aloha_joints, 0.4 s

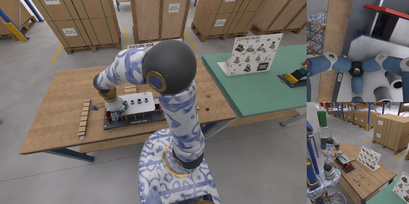R joints -33 17 13 115 -4 49 63, 346 279 135, -1 1 -100, 96 -26 -1, 18, tips 0 -19 132, 14 7 132, -15 8 132. Torso joints 522. Base. Camera 9 139 714, 54 -10 -83, -18 -98 0
[-0.568, 0.302, 0.228, 2.002, -0.073, 0.847, 1.102, 0.13, 0.000, -0.019, 0.132, 0.014, 0.007, 0.132, -0.015, 0.008, 0.132, 0.522, 0.000, 0.000, 0.000]

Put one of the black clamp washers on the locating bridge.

[-0.563, 0.270, 0.232, 1.982, -0.063, 0.897, 1.093, 0.20, 0.000, -0.025, 0.132, 0.019, 0.011, 0.132, -0.020, 0.011, 0.132, 0.522, 0.000, 0.000, 0.000]
